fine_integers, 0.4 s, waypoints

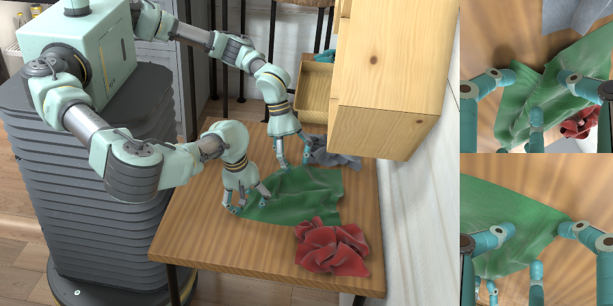R 494 -159 25, 19 19 -96, -95 27 -14, 56, tips 0 -36 147, 32 18 147, -31 18 147. L 588 13 30, 32 -31 -89, 93 30 23, 55, tips 0 36 147, 31 -17 147, -31 -17 147. Base. Camera 618 -999 846, -16 77 -62, 98 20 0
49426,-15856,2473,-17470,22723,518,5633,0,-3598,14672,3170,1826,14658,-3111,1795,14682,58841,1349,2966,16308,21286,-758,5489,0,3582,14659,3063,-1743,14669,-3074,-1730,14659,0,0,0

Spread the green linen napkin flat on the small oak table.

48875,-15851,2337,-17444,22708,541,5911,0,-3542,14670,3471,2122,14757,-3163,1835,14675,55359,2549,2846,16515,21587,-713,5548,0,3590,14657,3127,-1767,14675,-3139,-1781,14672,1,2,1
